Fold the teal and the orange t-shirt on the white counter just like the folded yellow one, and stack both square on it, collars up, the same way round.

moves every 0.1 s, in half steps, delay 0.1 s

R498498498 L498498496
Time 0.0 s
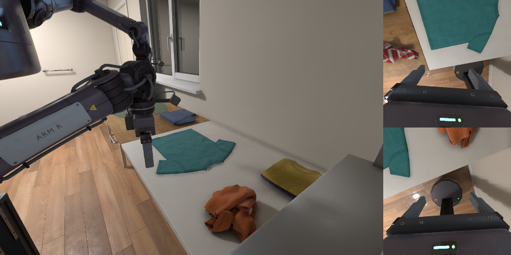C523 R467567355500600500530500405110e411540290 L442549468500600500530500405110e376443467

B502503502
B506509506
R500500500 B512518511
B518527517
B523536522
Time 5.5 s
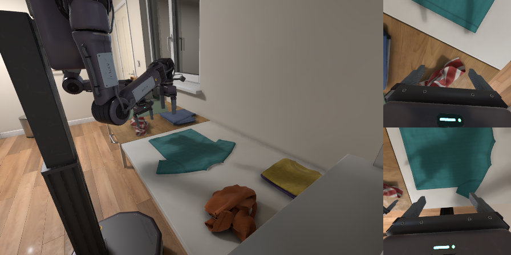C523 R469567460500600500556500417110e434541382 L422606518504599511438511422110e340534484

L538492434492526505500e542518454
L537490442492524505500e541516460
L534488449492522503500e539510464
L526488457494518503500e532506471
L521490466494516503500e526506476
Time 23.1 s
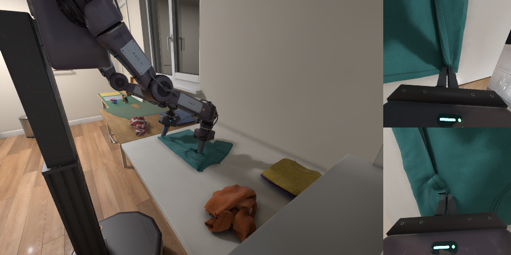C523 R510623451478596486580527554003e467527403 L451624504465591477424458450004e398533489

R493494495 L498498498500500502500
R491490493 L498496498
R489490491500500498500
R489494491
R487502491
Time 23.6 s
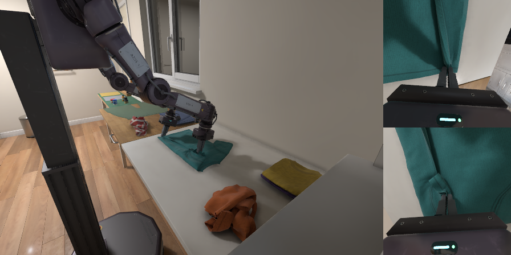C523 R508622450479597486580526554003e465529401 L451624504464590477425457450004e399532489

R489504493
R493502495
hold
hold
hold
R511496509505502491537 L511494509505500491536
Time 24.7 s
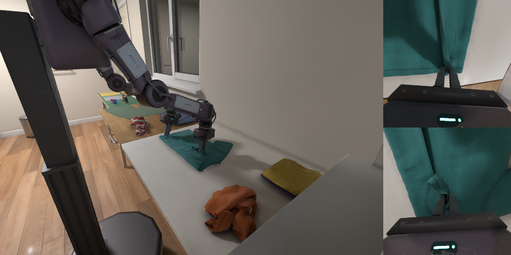C523 R513622453490599493583512555017e464531398 L458623508478596485420473447018e395534490

R530498519511500487500 L530498521514500479500
R528492520509500487500 L528494522512500481500
R526484518507500489500 L528488522511500483500
R524476516507500491500 L528484520509500487500
R517472511505500493500 L521480514507500491500
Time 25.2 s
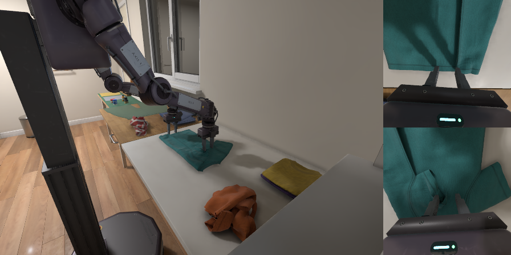C523 R522621459502600501583498555040e467529398 L467622514496600496417494445040e390535493

R509472505 L515476509503500494500
R504470502502500498500 L509474505
R502466502 L507470505
R502464502500500498500 L506466503
R502460502502500498500 L504464504
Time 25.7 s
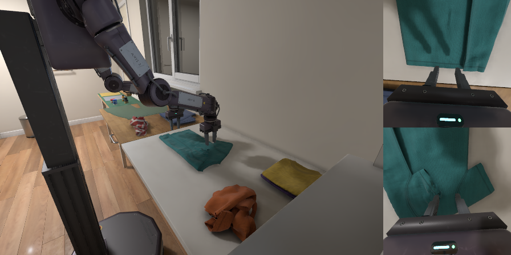C523 R525614461505600504583493555040e466530396 L471616517500600499417500445040e390534493

R500458500502500498500 L502460502
R500460500 L500460500
R498474500 L498474498
hold
hold
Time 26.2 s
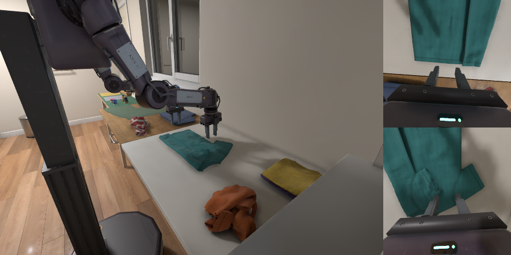C523 R526604462507600505583492555040e464532395 L472606518500600499417500445040e391535491

hold
hold
hold
B503499500
B511499500
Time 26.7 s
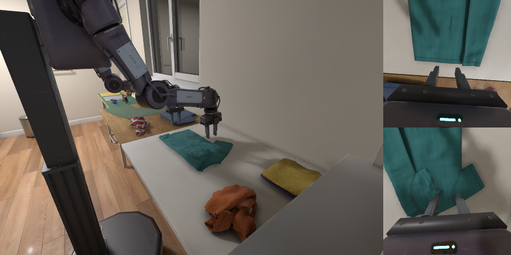C523 R526604462507600504583492555040e464532395 L472606518500600499417500445040e391535491

B522500500
R504502502500500500500 B531501500
B534500500
B530500500
R496496496 B520500500
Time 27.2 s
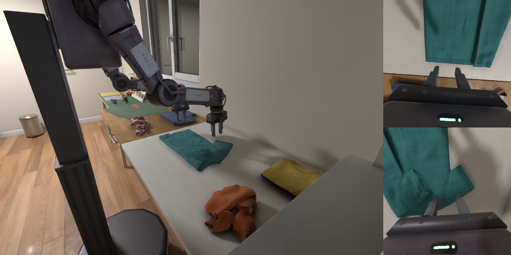C523 R537604469507600505583492555040e475531402 L482607525500600499417500445040e402535498

B508500500
hold
hold
hold
hold
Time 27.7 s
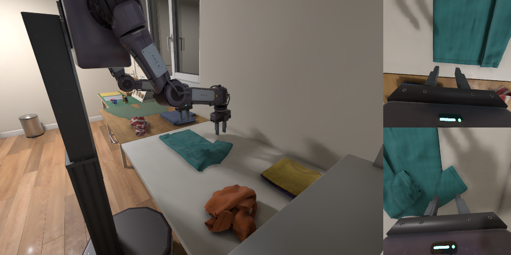C523 R540603471507600505583491555040e478532404 L485606527501600500417500445040e404535500

hold
hold
hold
hold
hold
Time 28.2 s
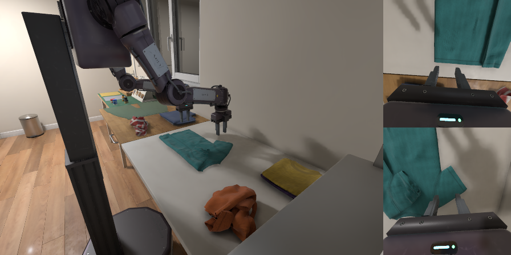C523 R541604472507600504583492555040e479532404 L487607528500600499417500445040e405535501

R498498498
R500498500 L500498500
Re503508506 Le506508499
Re499520506 Le508520495
Re497528506 Le507528491
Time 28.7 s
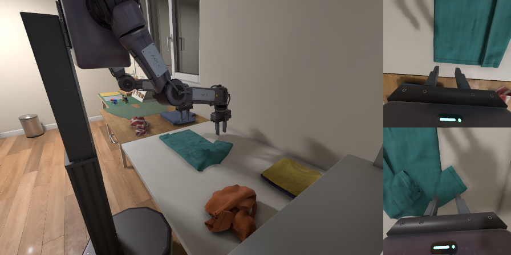C523 R541604472507600505583492555040e479532404 L487606528500600499417500445040e405536500

Re497530508 L498494498e509530489
R498496498e497534510 Le511534487
Re497538512 Le513538485
Re495538514 Le515540483
Re495538514 Le515538485
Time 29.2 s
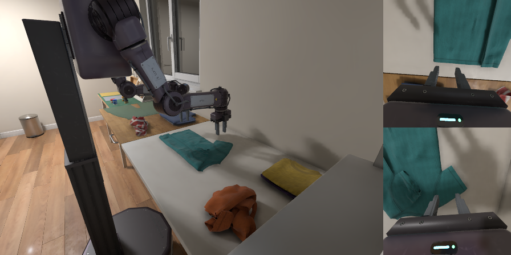C523 R541604471507600505583492555040e476542406 L486606528500600499417500445040e406545496

Re495536514 Le515536485
Re495534514 L498500500e515532487
R498500498e497528514 Le515528491
Re501522512 Le513522493
Re503516510 Le510516495
